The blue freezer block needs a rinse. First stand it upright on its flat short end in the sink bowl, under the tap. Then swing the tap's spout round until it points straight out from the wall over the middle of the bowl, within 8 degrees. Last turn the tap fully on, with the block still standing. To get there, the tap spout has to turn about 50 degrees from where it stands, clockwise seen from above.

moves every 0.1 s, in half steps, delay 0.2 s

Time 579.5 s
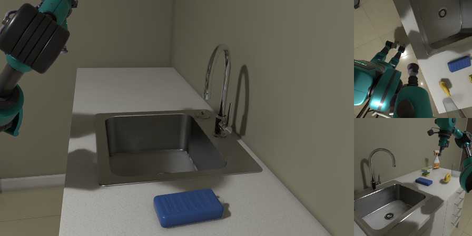C522 R425546469501598519599497511040e438526396

hold
R504500501500502500500
R518500504502514505500
R543500510507532511500
R574502514511554517500e520520497
R603508515511574523500e527528497
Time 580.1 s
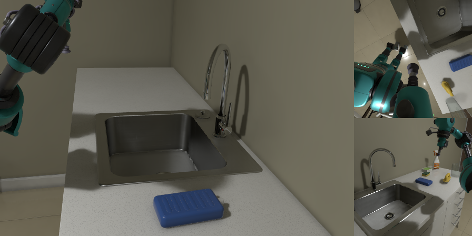C522 R430546470500598521600501498040e439527395

R631520508510592529500e529534496
R655538496509610533500e532542495
R672562478505622534500e533548493
R679586460499630536500e532552495
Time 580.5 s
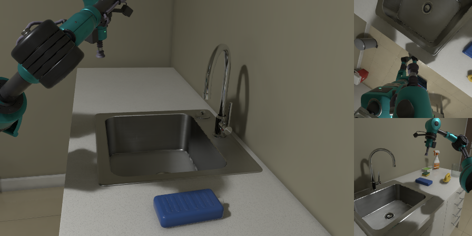C522 R458551472496595530573523436040e446535395

R677610436493636536500e532554495
R667628412488636532500e530556494
R643638395481630527500e525556495
R616642383478622524500e519554494
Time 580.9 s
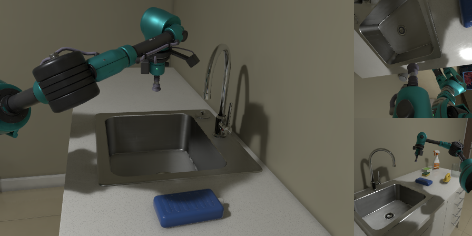C522 R497574459499596528477527407040e453547394

R589632381477610517500e515548495
R563614387474592512500e511542498
R542592403476574508500e509534499
R525566426482554504500e505524498
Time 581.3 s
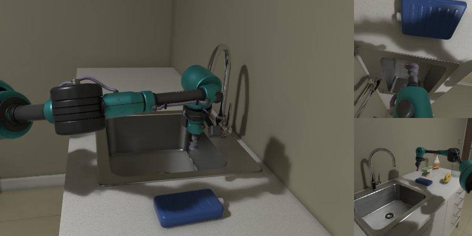C522 R519606431500600508409503460040e457558393

R513538454487532500500
R504518478494514500500
hold
hold
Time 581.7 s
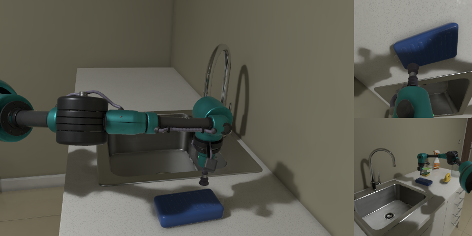C522 R521613422500600500402500480040e458562393

R498520499500500500500
R497538497500502500460
R498542495
R497538497
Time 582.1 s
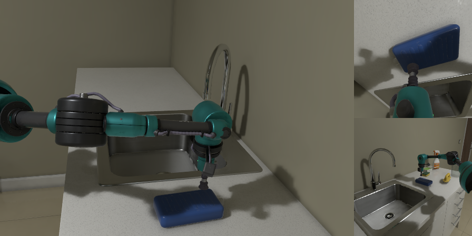C522 R521619421500600500402500481040e458563392

R499530497
R501520498
R500514500
R500510500
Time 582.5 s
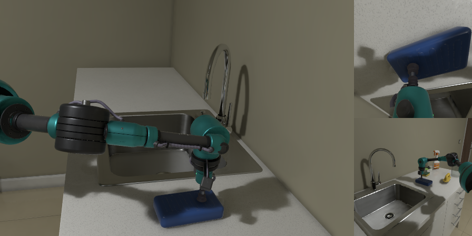C522 R521624421500600500402500481000e458566392

hold
hold
R499490502500492500500
R497468503501484498500
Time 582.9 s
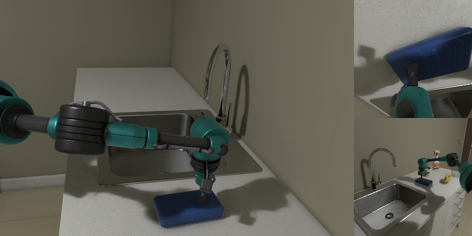C522 R521625421500600500402500481000e458566392

R494440511503478491500
R487424517507472486500
R486432520511472481500
R485450522512476479500
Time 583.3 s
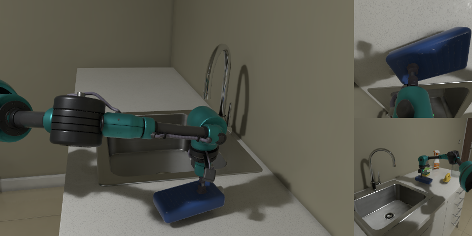C522 R520614423507600504407508464000e455558389

R487462525514478480500
R486466527517478478500
R486472527517476478500
R486476527517476478500
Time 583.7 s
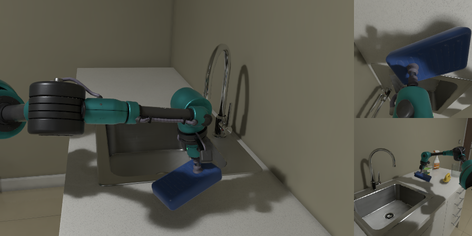C522 R517605429522596518418528450000e448552382

R488478527518478479500
R488480527520478482500
R487484529521478484500
R489486530521476484500
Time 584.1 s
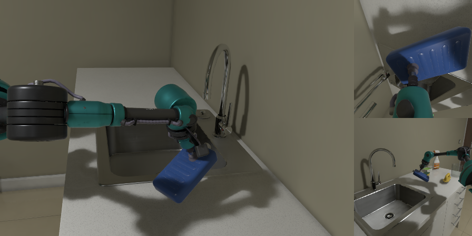C522 R514601435533587536434548443000e443553376

R489486530521476484500
R486486531523478485500
R488488532525478486500
R490490533524476487500
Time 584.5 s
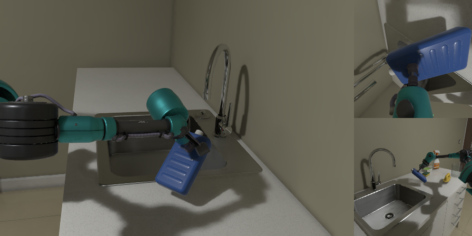C522 R511598442534575556451566442000e441559371

R490492533523476489500
R488492534523476489500
R487492536525476490500
R491492537527476491500
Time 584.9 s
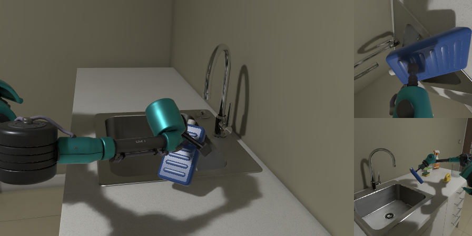C522 R509596450528560575468580448000e442568370

R489492541526476493500
R488494543525478495500
R488496545525476495500
R489496547527476495500
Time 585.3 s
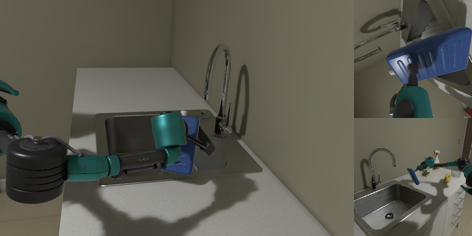C522 R506595459516541590481591462000e445577372

R489496553529478498500
R489498558528480500500
R488500568528480500500
R487502576528482500500
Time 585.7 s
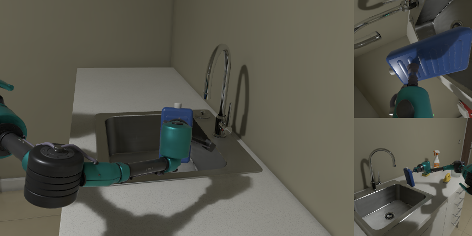C522 R504594471500520598488597480000e451582378

R488506579525490501500
R489510581523496502500
R490512579518504502500
R490514578515510501500
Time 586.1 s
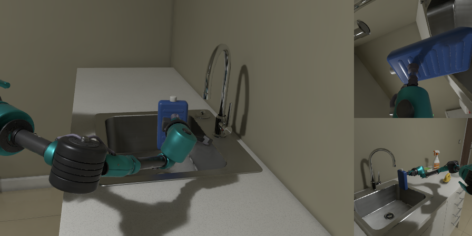C522 R501596488490500600489599498000e458581390

R492516567508514501500
R493518559504516501500
R493516548502518501500
R495516543502518501500
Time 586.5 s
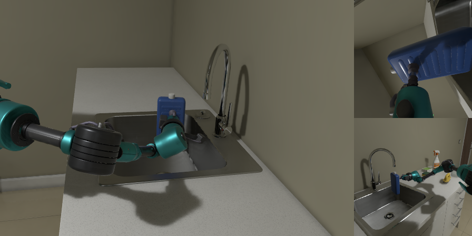C522 R500600504500493600489599507000e463579400

R495514537500518500500
R497514531499518502500
R496512528499516502500
R498514529497518501500
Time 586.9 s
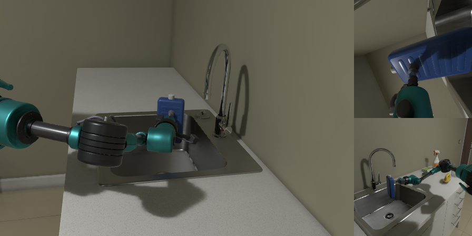C522 R499603512514493599490599509000e465578406

R497518531497520501500
R500524530497522501500
R501526526497522501500
R501526520497518501500
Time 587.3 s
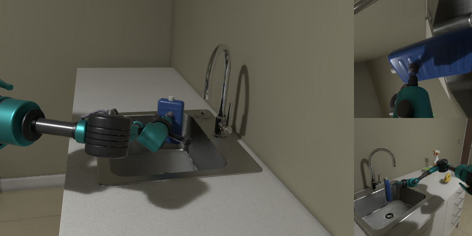C522 R498608519529495595491599508000e466577413

R503520514497512501500
R502514507500506500500
hold
R500500500500502500500
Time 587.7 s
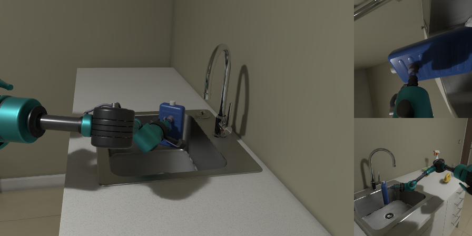C522 R499613523539497592491599507000e467577420

hold
hold
R498522499
R499550497
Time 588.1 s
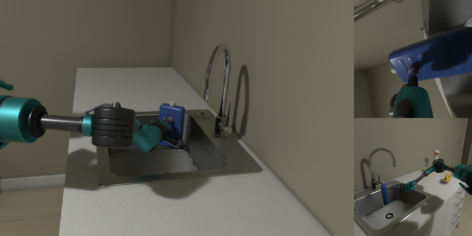C522 R499613523540497592491599507000e467577420

R500572496
R500584496
R498590495
R497588497
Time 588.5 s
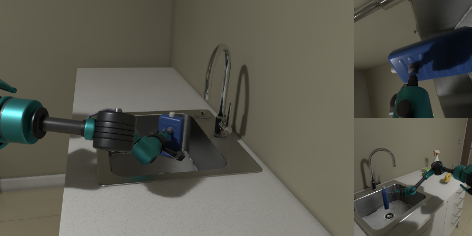C522 R499629522539497592491599507000e467584425

R499568497
R500544500
R500524500
R498514499
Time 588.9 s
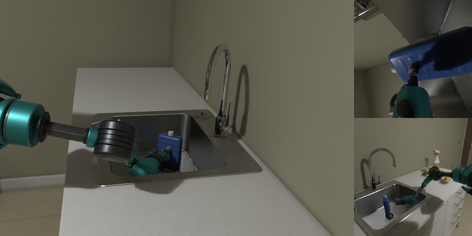C522 R499644522539497592491599507000e466592432

R500510500
R500508500
R499506497
R498508495
